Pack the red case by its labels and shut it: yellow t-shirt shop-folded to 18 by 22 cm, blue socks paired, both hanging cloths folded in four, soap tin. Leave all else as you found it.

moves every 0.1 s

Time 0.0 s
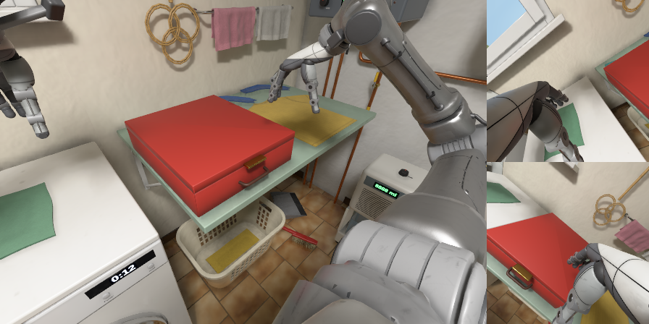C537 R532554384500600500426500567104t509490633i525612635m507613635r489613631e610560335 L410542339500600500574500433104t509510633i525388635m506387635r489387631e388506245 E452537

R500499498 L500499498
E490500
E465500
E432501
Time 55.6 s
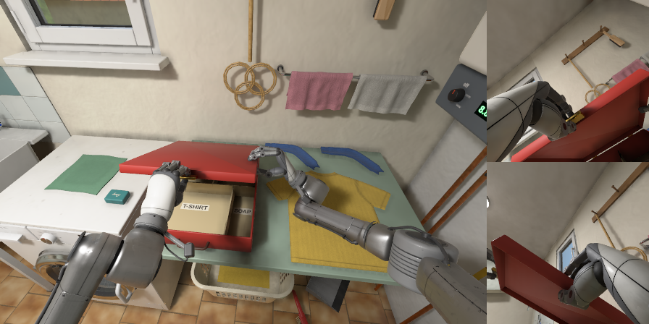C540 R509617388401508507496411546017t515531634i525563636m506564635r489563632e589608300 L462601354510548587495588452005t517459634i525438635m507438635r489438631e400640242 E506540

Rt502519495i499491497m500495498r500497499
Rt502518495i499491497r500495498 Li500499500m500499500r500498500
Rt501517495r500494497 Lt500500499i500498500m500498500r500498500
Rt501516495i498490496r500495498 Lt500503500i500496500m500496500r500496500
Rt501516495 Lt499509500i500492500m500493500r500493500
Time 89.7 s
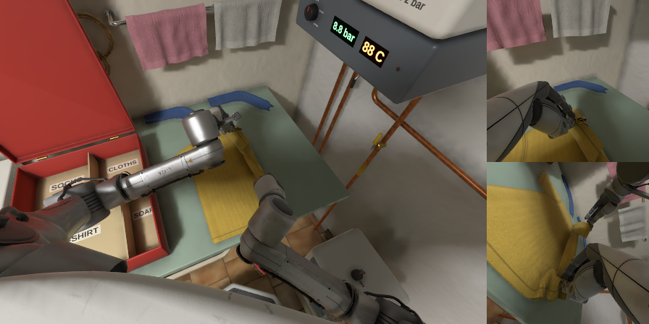C554 R525653326547585524459497591000t518547631i524562635m506562634r489559631e577639242 L491639384542588522533507406000t519451632i525438636m506444633r489445631e405619303 E514554

R502499499500500500500t500512495 Lt501487494
Rt500512495 L501499499t501487494
Rt500512495 Lt501486494
R500500499t500512495 Lt501486494
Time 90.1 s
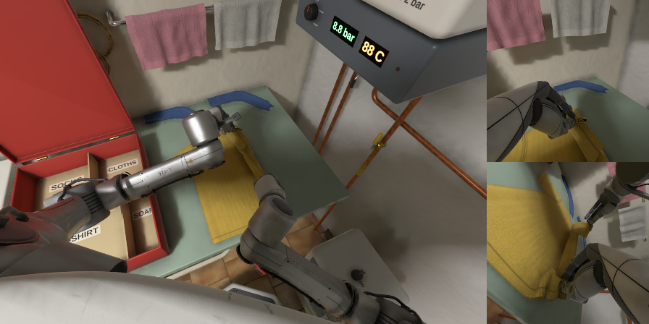C554 R525653326547585524460497591000t518547631i524562635m506562634r489559631e576639242 L491639384542588522533507406000t518451632i525438636m506445633r489445631e405619302 E514554

Rt500512495 Lt501486494
Rt500512495 Lt501486494m500502499
Rt500512495 Lt501486494
Rt500512495 Lt501486494
Rt500512495 Lt501486494
R500496499502500495500t500512495 L500499498501499497500t501486494
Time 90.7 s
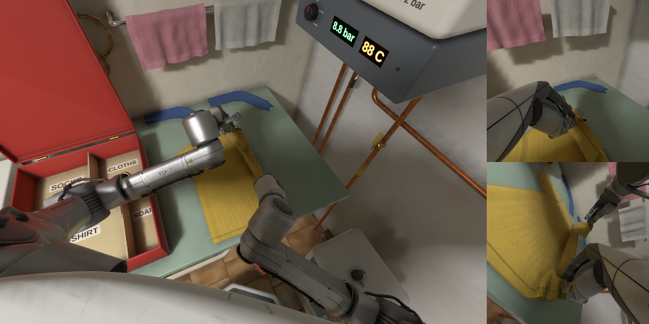C554 R525653326547585524460497591000t518547631i524562635m506562634r489559631e576639242 L491639384542588522533507406000t518451632i525438636m506445633r489445631e405619302 E514554

R500494498505500489500t500512495 L498500498502498493500t501486494
R499493498507500486500t500512495 L497500497502498491500t501486494
R498493498507500486500t500512495 L496501497502498490500t501486494
R499495498506500486500t500512495 L497501497503498490500t501486494
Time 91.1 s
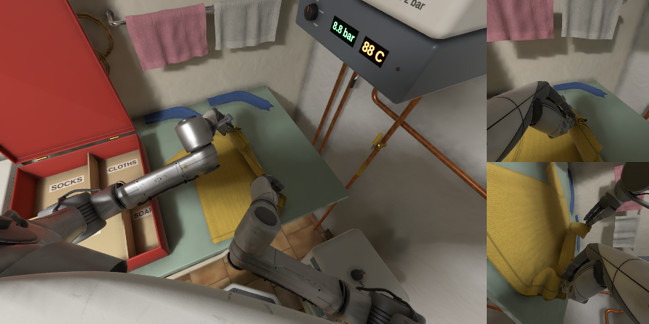C554 R525649326563571531459497591000t518547631i524562635m506562634r489559631e575639245 L490640384553581525537505407000t518451632i525438636m506445633r489445631e403622297 E514554

R499496498506500486500t500512495 L497501497503498490500t501486494e495507484
R500497498506500486500t500512495 L496501497503497490500t501486494
R499498499506500486500t500512495 L496502497503497490500t501486494
R499500499507500486500t500512495 L496502496503498490500t501486494
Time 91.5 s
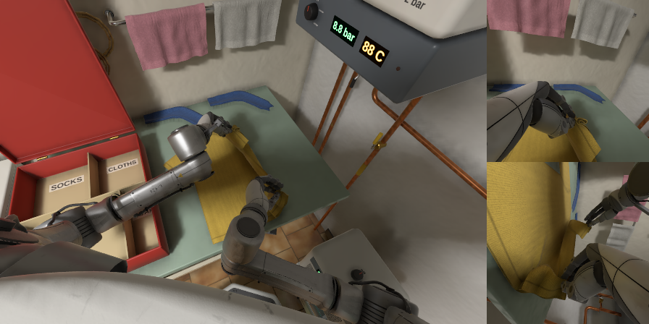C554 R525648326577553537458497591000t518547631i524562635m506562634r489559631e573638249 L488640383563571531541503409000t519451632i525438636m506445633r489445631e402625289 E514554

R499501498507500486500t500512495e499496510 L496502496502498491500t501486494
R499502498506500486500t500512495 L496502497502498491500t501486494
R499503498506500486500t500512495 L496503497503498490500t501486494
R498504497506500486500t500512495 L495504496503498490500t501486494
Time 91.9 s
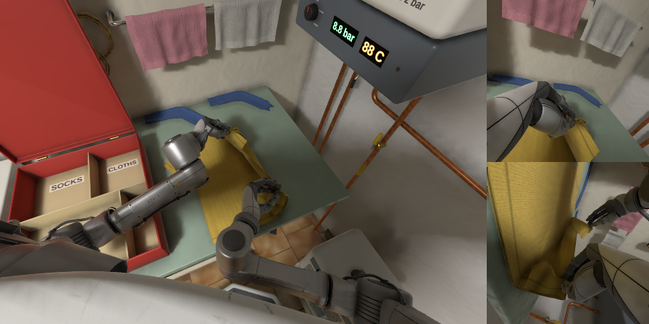C554 R525649326586532541458498591000t518547631i524562635m506562634r489559631e572637252 L486641382572560535544500410000t519451632i525438636m506445633r489445631e402629280 E514554

R498504497506500486500t500512495e492501502 L495506495502498490500t501486494
R497505497506500486500t500512495e490503496 L495506496502499490500t501486494
R496506497507500486500t500512495e489503496 L495507496502499490500t501486494
R496507497507500486500t500512495 L494507496502498490500t501486494
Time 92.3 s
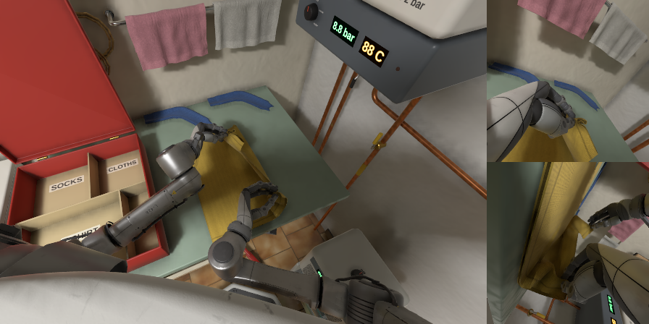C554 R523650325590508543457498590000t518547631i524562635m506562634r489559631e568638252 L484644381579548537545495411000t519450632i525438636m506445633r489445631e403632272 E514554

R497508497506500486500t500512495e491501500 L494508496502498490500t501486494
R498506498504500491500t500512495e493501498 L496505497502499493500t501486494
Rt500512495 L499501498t501486494r500501500
Rt500512495 Lt501486494
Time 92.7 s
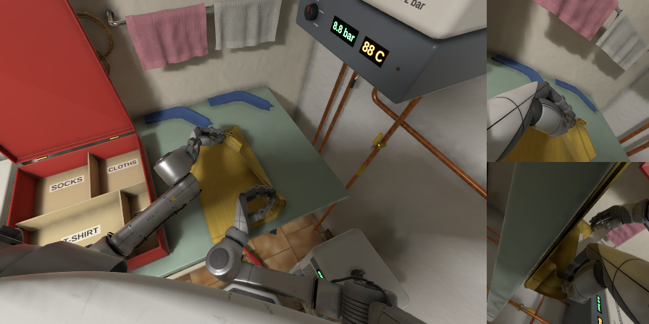C554 R522652325590496543457498590000t518547631i524562635m506562634r489559631e566638251 L483646381583541539545493411000t519450632i525437636m506445633r489445631e406635265 E514554

Rt500512495 Lt501486494
Rt500512495 Lt501486494
Rt500512495 Lt501486494
Rt500512495 Lt501486494
R502500498t500512495 Lt501486494
Rt500512495 Lt501486494
R501499499t500512495 Lt501486494
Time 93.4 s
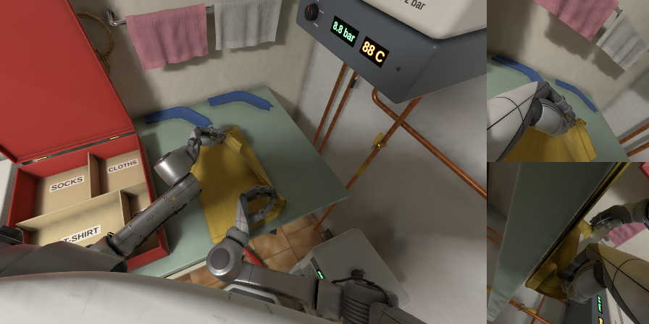C554 R523652325590497543457498590000t518547631i524562635m506562634r489559631e566638251 L483645381582541539546493411000t519450632i525437636m506445633r489446631e406635265 E514554

Rt500512495 Lt501486494
Rt500512495 Lt501486494
R501499499t500512495 Lt501486494
Rt500512495 Lt501486494
Rt500512495 Lt501486494e494496506
Rt500512495 L502499499t501486494e482488514
Rt500512495 Lt501486494e472481522
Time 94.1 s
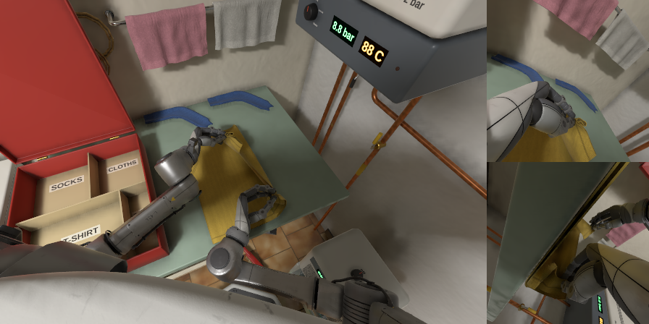C554 R523652325590497543457498590000t518547631i524562635m506562634r489559631e566638251 L483646381582541539546493411000t519450632i525437636m506445633r489446631e402633268 E514554

Rt500512495 Lt501486494e470477526
Rt500512495 Lt501486494e471475528
Rt500512495 Lt501486494e473472530
Rt500512495 Lt501486494e476470531
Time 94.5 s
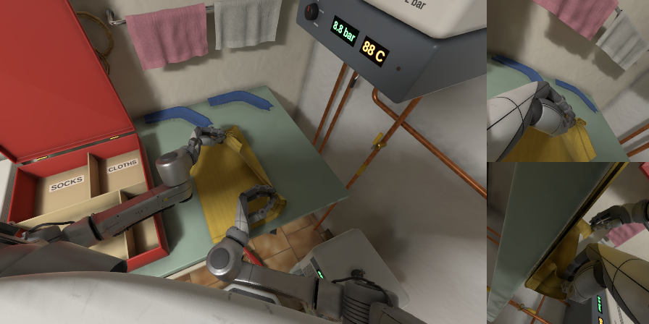C554 R523651325590497543457498590000t518547631i524562635m506562634r489559631e566638251 L483645381582541540546493411000t519450632i525437636m506445633r489446631e390622279 E514554

Rt500512495 Lt501486494e479468532
Rt500512495 Lt501486494e485475525
Rt500512495 Lt501486494
Rt500512495 Lt501486494
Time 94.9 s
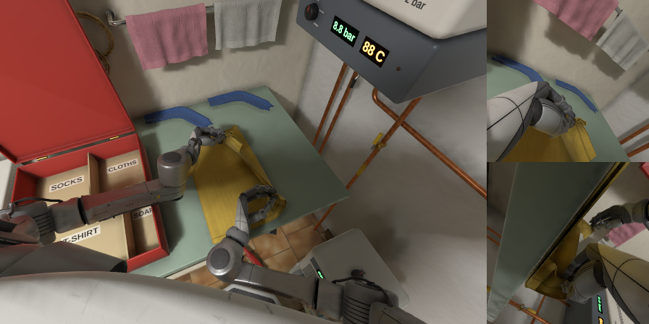C554 R523652325590497543457498590000t518547631i524562635m506562634r489559631e566638251 L483646381582541540546493411000t519450632i525437636m506445633r489446631e384613288 E514554

Rt500512495 Lt501486494
Rt500512495 Lt501486494
Rt500512495 Lt501486494
Rt500512495 Lt501486494
R500500499t500512495 L500501498t501486494
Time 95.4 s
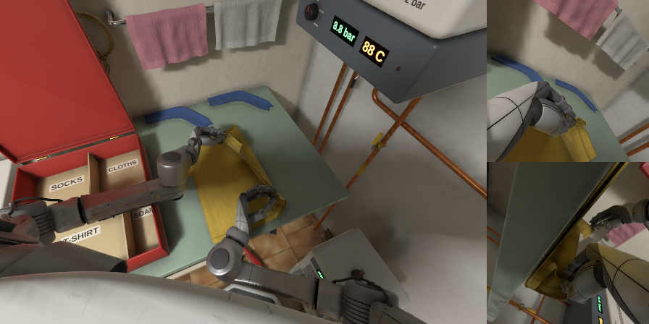C554 R523652325590497543457498590000t518547631i524562635m506562634r489559631e566638251 L483645381582541539546493411000t519450632i525437636m506445633r489446631e384613288 E514554

R497505496t500512495 L496508496497499502500t501486494e500501498
R494511494t500512495 L493515495494498504500t501486494e500502496
R494513495t500512495 L495518496493497505500t501486494e504505496
R497513497499500502500t500512495 L498518497494498506500t501486494e508508498
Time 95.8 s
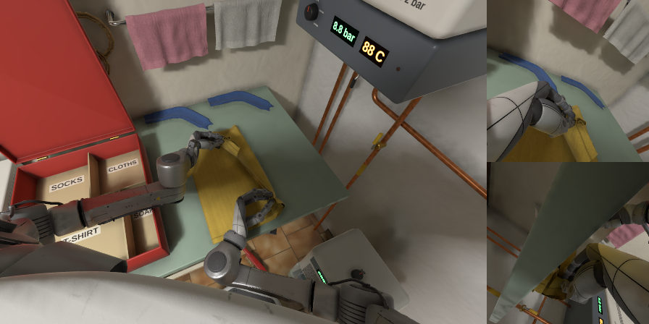C554 R521656324590497543457498590000t518547631i524562635m506562634r489559631e564639250 L481652380580547538548489413000t519450632i525437636m506445633r489446631e385614287 E514554

R500511498t500512495 L501516498495498505500t501486494i498515495e508508499
R501508498499500502500t500512495 L501512499496499503500t501486494e507506500
R501504498t500512495 L501506499498499502500t501486493m500502499
Rt500512495 Lt501486493i497515494m500503499
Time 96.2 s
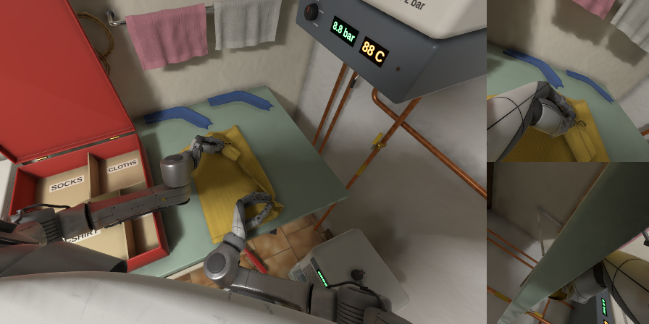C554 R520660323590500543457498590000t518547631i524562635m506562634r489559631e562639249 L481657379576553536550487415000t519450632i526438636m506445633r489446631e387617286 E514554

Rt500512495 Lt501486493
Rt500512495 Lt501486494
Rt500512495 Lt501485494
Rt500512495 Lt501485494
Rt500512495 L502499499t501486494
Rt500512495 Lt501486493r500501500
